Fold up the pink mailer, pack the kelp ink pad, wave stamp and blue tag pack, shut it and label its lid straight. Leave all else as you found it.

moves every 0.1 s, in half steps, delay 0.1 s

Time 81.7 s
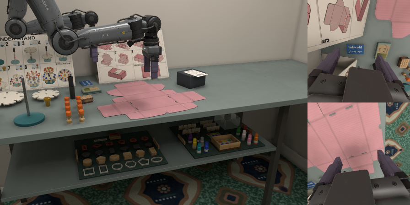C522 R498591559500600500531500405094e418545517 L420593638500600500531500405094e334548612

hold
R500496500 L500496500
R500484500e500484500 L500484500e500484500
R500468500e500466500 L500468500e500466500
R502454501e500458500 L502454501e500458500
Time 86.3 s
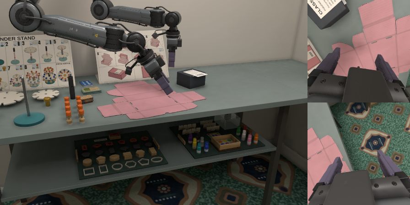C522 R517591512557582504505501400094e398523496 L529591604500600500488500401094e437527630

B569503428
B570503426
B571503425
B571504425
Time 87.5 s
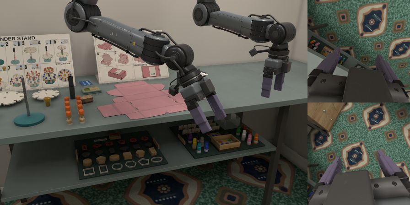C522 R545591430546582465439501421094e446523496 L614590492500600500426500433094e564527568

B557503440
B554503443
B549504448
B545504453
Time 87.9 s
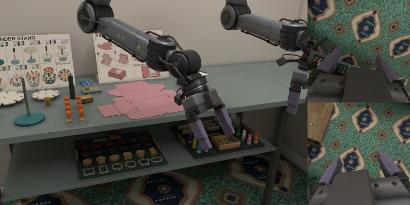C522 R542590407539582458426501433094e456523490 L621590457500600500415500447094e586527540

B541503457
B536503462
B530503468
B525502473
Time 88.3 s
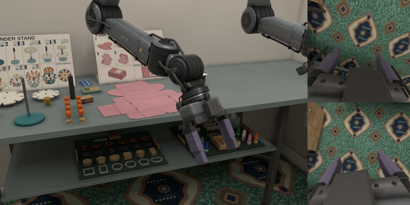C522 R538590393533582453418501442094e463523485 L622590432500600500409500458094e597527519

B520502478
B514501485
B509501491
hold
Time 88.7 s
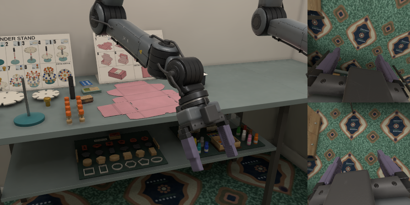C522 R536590387531582452415501447094e465523484 L622590423500600500407500462094e601527511

B500500498
B499500495
B500500491
B501500487
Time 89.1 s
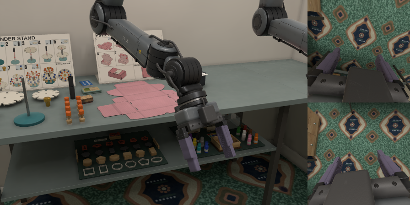C522 R534591387530582451415500448094e465523484 L620591422500600500407500463094e601527510

B501501483
B500501479
B500500476
B501500473
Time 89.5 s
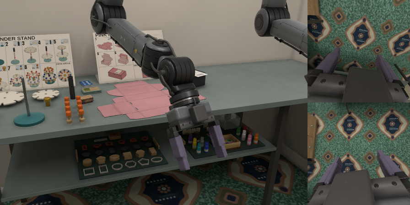C522 R528591388528582450412501453094e465523488 L616590417500600500405500469094e602527507

B501501469
B500501465
B500501462
B501500459
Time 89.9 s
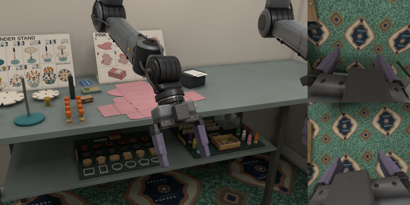C522 R518591389522582447408501462094e464523495 L608590409500600500402500478094e603527500

B501500456
B501501453
B500501449
B500501446
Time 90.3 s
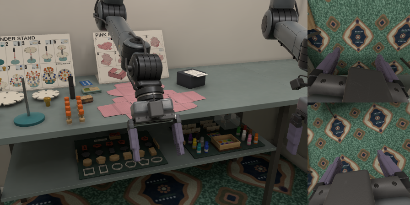C522 R502591393515582445403501475094e464523505 L595591400500600500400500492094e603527492

B501501443
B501501441
B501501439
B501501436
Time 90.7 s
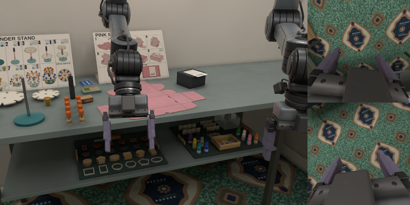C522 R482591403503582443400501495094e468523521 L574590391500600500401500513094e600527478

B501501433
B501501431
B501501429
B501502426
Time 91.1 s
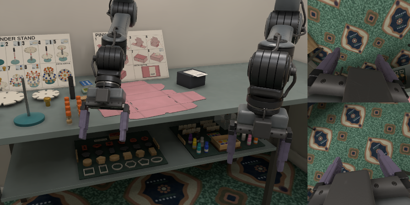C522 R463591417491582443401501517094e475523536 L551590386500600500406500534094e594527465

B501502424
B501501424
B501501422
B501501420
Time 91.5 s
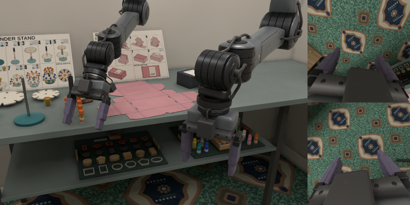C522 R449591435479582446407501537094e483523547 L528590386500600500415500553094e588527456

B501501419
B501502418
B501502417
B501501416
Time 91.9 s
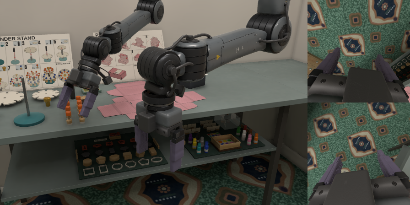C522 R436590459466582453419501559094e497523559 L500590392500600500431500572094e576527445

B502501415
B502502415
B501502415
B501501415
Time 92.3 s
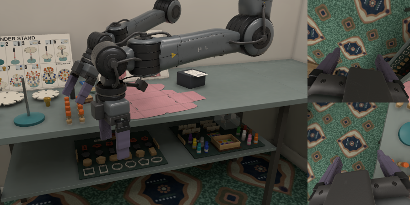C522 R430590488455582464438501578094e515523568 L474590406500600500452500588094e561527437

R500500503502500501500 B501501415
B501501414
B501501415
R500502500 B501502416
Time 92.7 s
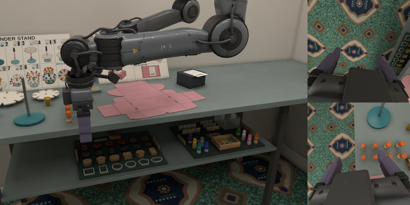C522 R432590521447582479464500593094e540523572 L450591430500600500481500598094e540527433

B501502416
B501501417
B501501418
B501502419
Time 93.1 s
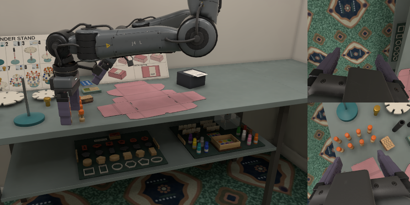C522 R440591544443582492486500599094e554523570 L437590452500600500503500600094e528527434

B502502420
B502501422
B501501424
B501501426
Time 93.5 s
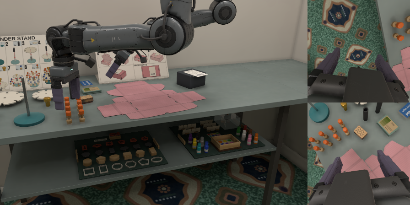C522 R455591567443582506511500599094e572523564 L429590478500600500528500596094e512527438

B501501427
B501501429
B501501432
B501501434
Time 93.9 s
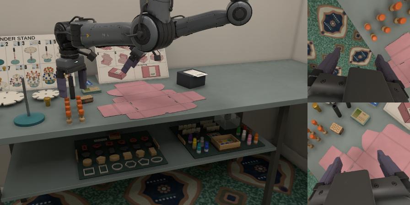C522 R475591586446582520535500594094e589523552 L428591506500600500551500586094e497527448

B501501436
B501501439
B500501442
B500501444
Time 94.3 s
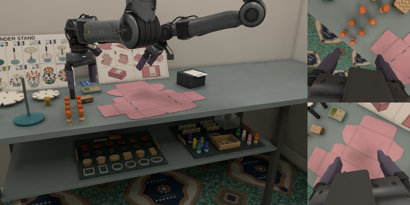C522 R493591596451582530552500585094e599523541 L432590527500600500566500575094e489527457

B501501447
B501501450
B501501454
B500501457
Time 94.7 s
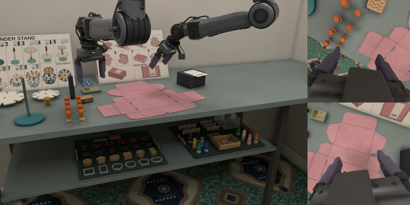C522 R510591602456582537565500576094e605523531 L438590543500600500577500563094e483527465

B500501460
B501501463
B501500467
B500500470
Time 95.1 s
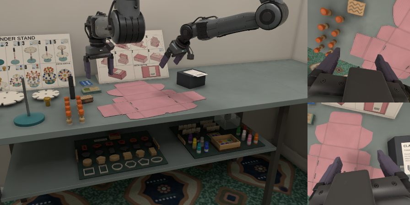C522 R522591605461582542573500568094e609523523 L444590555500600500584500554094e480527472

B500500473
B500501477
B500501481
B501500485
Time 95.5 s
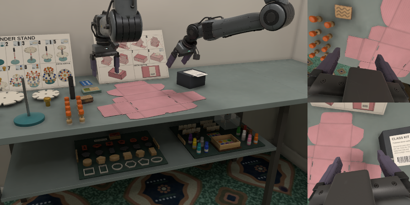C522 R530591606464582545578500562094e611523518 L449590561500600500588500548094e478527476

B501500488
B500500492
B500500496
hold
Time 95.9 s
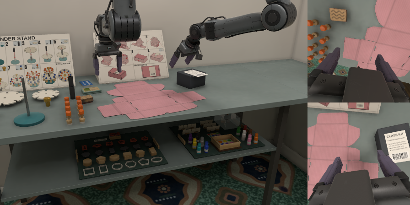C522 R533591606466582546580500560094e611523516 L450591564500600500589500545094e478527478

hold
hold
hold
R505548506467512480460 L500550510500502500460
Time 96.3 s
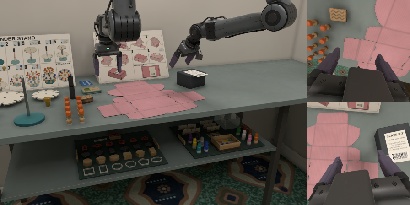C522 R533591606466582546580500560094e611523516 L450590564500600500589500545094e478527478

R509594512436524462460 L499598522500504500460
R502598517436524462460 L495604526500504500460
R502596507445520466500 L500596517
R504594498462514477460 L505592506
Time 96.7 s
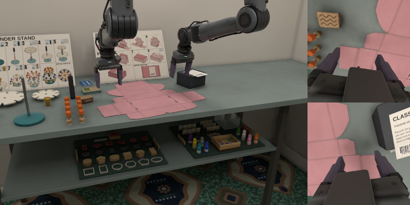C522 R535612608495600508589501545065e588527535 L450612568500600499590500543087e475526487

R501584498483508490460 L503584502502502501460
R501564498495502496460 L500562500502502501460
R501540498500500500460 L501538498500500500460
R500524500500500500469 L500522500500500500460
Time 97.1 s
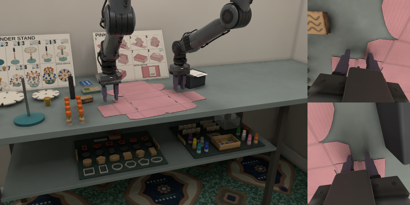C522 R535626608501600500591500542024e581525544 L451626568500600499591500542037e473525493

R500520500500500500500 L500518500500500500470
R500514500 L501514498
L500508500
hold
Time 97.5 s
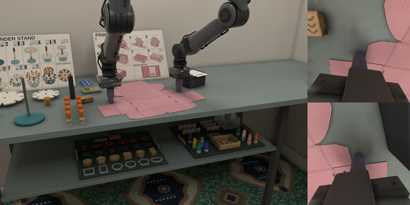C522 R535628608500600500591500542000e579525546 L451628569500600500591500542000e472524496

hold
R497506498 L503506500500500500500
R494504495 L504504501
R488504493 L508504503
R484504491 L514504505
R483504490 L517504508
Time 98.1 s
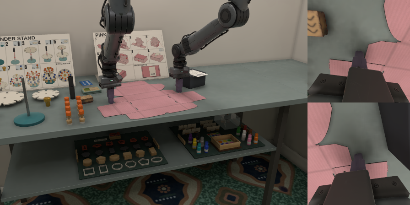C522 R534628608501600500591499542000e579525546 L451628569499600500590501543000e472524496

R489504492 L517504508
R490502493 L517502508
R490498493 L514498505
R492488494 L510488503
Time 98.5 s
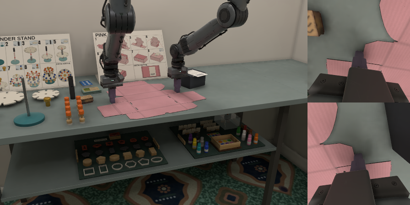C522 R532628607501600500591499542000e578525546 L452628570499600500590501543000e473524497

R491476496 L512476504
R488468493 L515468506
R482468491 L518468509
R478470489 L523470510
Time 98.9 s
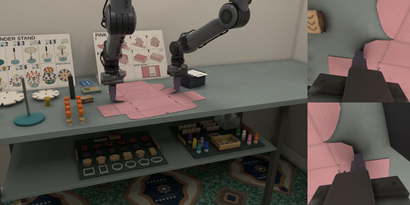C522 R531623607501600501591499542000e580525543 L453623570499600499590501543000e474525493

R478476489 L523476510
R497492498 L506492502
R517514508 L486512492
R524538511 L477538488
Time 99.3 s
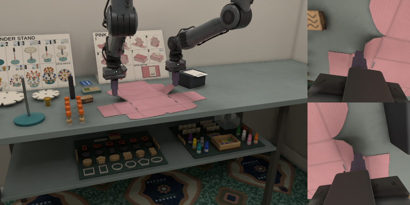C522 R530619606501600500591499542000e580526542 L455619571499600499591501543000e475525492

R518550509 L480550493
R500530500 L499530502
R483504492499500504500 L517504508502500497500
R480484490494500515500 L522484507508500486500
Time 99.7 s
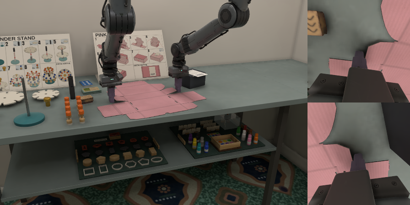C522 R533627607500600500591500542000e579525545 L452627570500600500591500543000e473524496

R480472490488500526500 L521474508512500474500
R474470488485500534500 L529470512515500466500
R469474484485498534500 L535472514515500466500
R461476478488498526500 L542478517513500472500
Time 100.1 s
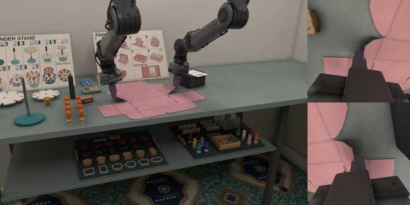C522 R529622606484598492589518541000e576525540 L455622571516598508589482542000e478525494

R457480477491500518500 L546482519509500482500
R454486478 L544486521504500491500
R451494478498500503500 L548494523
R450510477 L550508523e501498508
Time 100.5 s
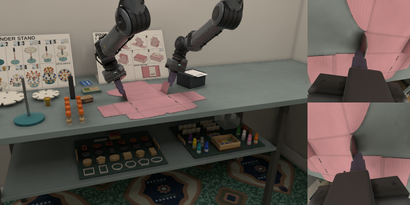C522 R518617601470594486585534540000e569524537 L466618576531594515585466540000e485524497

R451522478 L548520523e490496513
R452524477e494496515 L545524524
R454522478e492496517 L546524522
R468522486e490496517 L538522516e486494519
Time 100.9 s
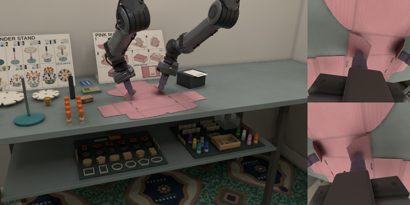C522 R509621596469594485585534540000e567524539 L476621581530594514585466541000e484523500

R480520490 L521520508
R489512494 L506512502
hold
R500502500
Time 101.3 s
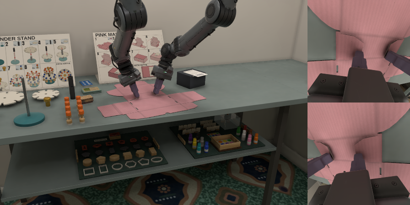C522 R504625594469594485585534540000e565523542 L481625583530594514585466540000e481522503

hold
L500502500
hold
hold
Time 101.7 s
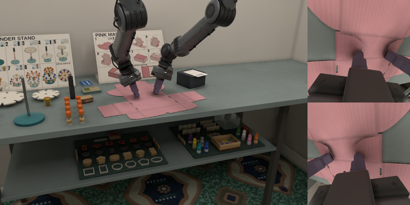C522 R504625594469594485585534540000e565523543 L481625583531594515585466540000e481522503

R518456509506500489500e529510474 L483456492496500509500e503512462
R536414515511500478500e551518453 L468414483490500520500e509520432
R557414498512500474500e561516449 L464414455488500526500
R579434482512500474500 L464434428487500528500
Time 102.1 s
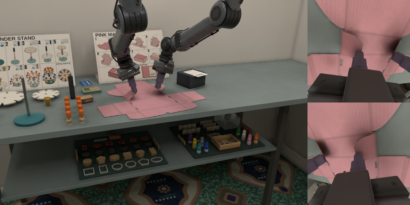C522 R508616596477597489587525541000e571525537 L477616581523597511587474542000e482524496

R594464458508500479500 L473466400489500522500
R601494439505500486500 L482494384492500514500
R605510431506500489500 L487510375494500511500
R605514431506500489500 L487514375496500509500
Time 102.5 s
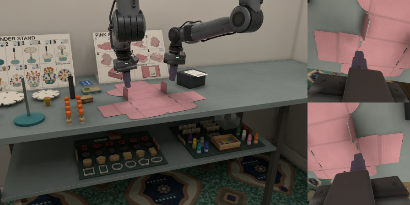C522 R527607588492600496590509542000e589527525 L471607561507600504590492543000e481527474

R598528436503500490500 L490526384496502509500
R586546439503500492500 L491546396497502508500
R559568455 L495570426496500505500
R533586470500500497500 L503588457
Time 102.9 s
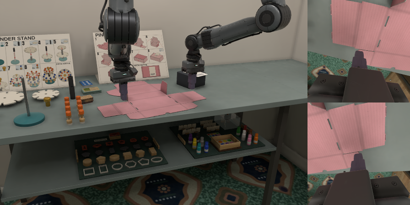C522 R550615572499600500591500542000e610523514 L469616533500600500591500543000e476523451

R508572489 L502570487
R498542496 L502540497
R495518496 L507518500
R492506497 L509506504
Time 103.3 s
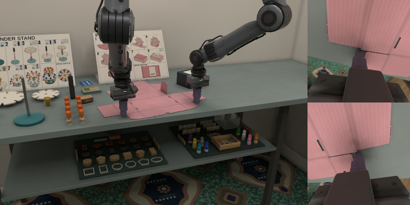C522 R552628569500600500591500542000e608524517 L469628530500600500590500543000e475524454

R489504494 L512504507
R485504494 L517504508
R485502494 L517502508
R486500495 L512500504
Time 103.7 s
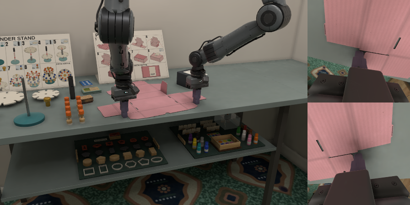C522 R552628568501600500591499542000e607524518 L470628530499600500590501543000e475524455

R489490494499498502500 L509490504
R489478494 L509478504
R485468494 L514468505
R483466492 L517466508
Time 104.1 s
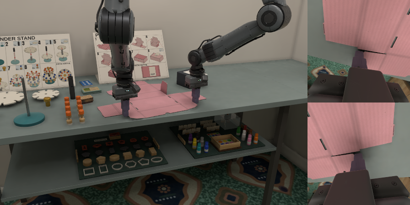C522 R551626568501600500591499542000e608524517 L471626531499600499590501543000e475524454

R480468490 L522470511
R477472490 L524474511
R492488497 L510488503
R512508507 L488508493
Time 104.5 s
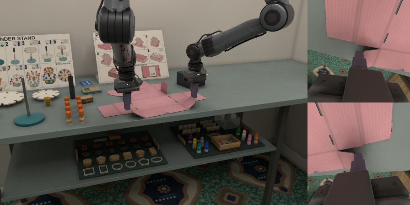C522 R548619567501600500590499543000e610523516 L474619532499600499590502543000e476524452

R523532510 L478532489
R521550508 L480548490
R505538504 L496536499
R485508496 L512510507501500498500
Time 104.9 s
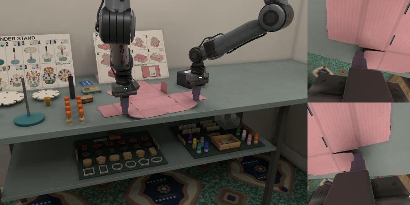C522 R552626568500600500590500543000e608523516 L470626530500600500590500543000e476524453

R480486490496500512500 L520486510506500489500
R480474493488500526500 L520474510511500476500
R475470486485500534500 L526470512517500468500
R469470484485500534500 L532470514518500466500
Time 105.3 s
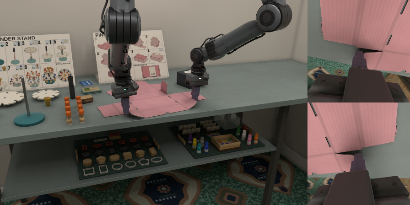C522 R549624568491600496590510542000e605523512 L473624532509600504590491543000e481524453

R461474478487500528500 L541474516513500472500
R457480477490500520500 L544480518508500479500
R456486479494500511500 L546486519505500486500
R451492478498500506500 L549492525
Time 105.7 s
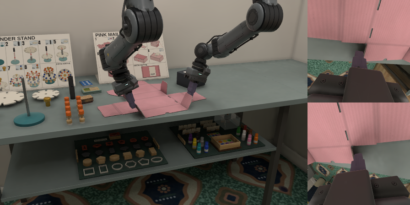C522 R541618564471595486586532540000e593523504 L480618535529595514586468541000e494524457

R451506475 L549506525
R452520477 L548520523
R451524478 L546524522
R453524479 L546522522
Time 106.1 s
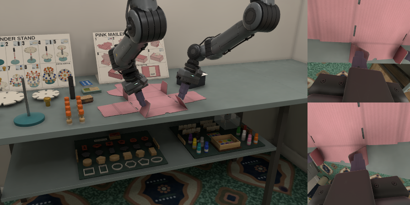C522 R531620558469594485585534540000e591523504 L491620540531594514585466540000e495524459

R463522482 L538522516
R478520489 L524522511
R489514494 L511514506
hold
